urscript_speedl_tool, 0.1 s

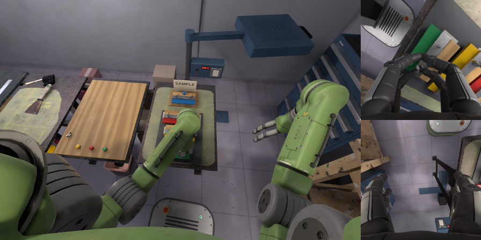R 374 577 275, 0 100 0, -99 0 17, 126, tips 18 -74 147, 18 74 147, -18 74 147, -18 -74 147. L 5 727 282, -9 100 -4, -47 0 88, 0, tips 18 6 145, 18 -5 144, -18 -10 146, -18 11 146. Base. Camera 782, 0 85 53, 100 0 0

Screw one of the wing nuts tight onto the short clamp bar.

speedl(in_tool([0.000, 0.000, 0.000, 0.00, 0.00, 0.00]), a=5) # right
rq_move(0) # right
set_thumb([0.000, 0.000, 0.000]) # right
set_index([0.000, 0.000, 0.000]) # right
set_middle([0.000, 0.000, 0.000]) # right
set_ring([0.000, 0.000, 0.000]) # right
speedl(in_tool([0.000, 0.000, 0.000, 0.03, 0.02, 0.07]), a=5) # left
rq_move(255) # left
set_thumb([0.005, 0.071, 0.037]) # left
set_index([0.000, -0.100, 0.057]) # left
set_middle([0.000, -0.094, 0.055]) # left
set_ring([0.000, 0.097, 0.059]) # left
set_base([0.000, 0.000, 0.00])
